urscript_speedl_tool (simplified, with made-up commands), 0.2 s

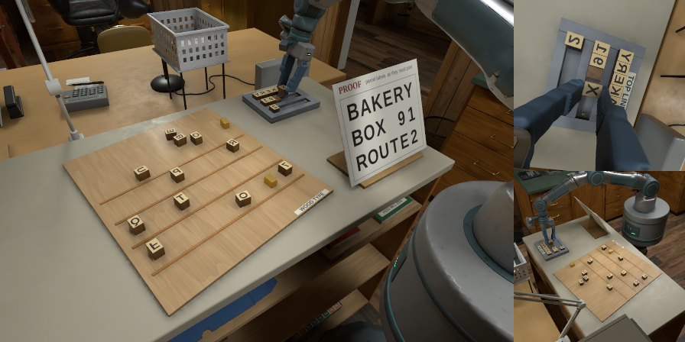R 100 452 949, -24 97 -9, -55 -6 84, 26. Base. Camera 514, 2 66 75, 100 -3 0

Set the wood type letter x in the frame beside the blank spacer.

speedl(in_tool([-0.008, -0.008, 0.046, -0.08, 0.00, 0.00]), a=5)
rq_move(208)
set_base([0.000, 0.000, 0.00])
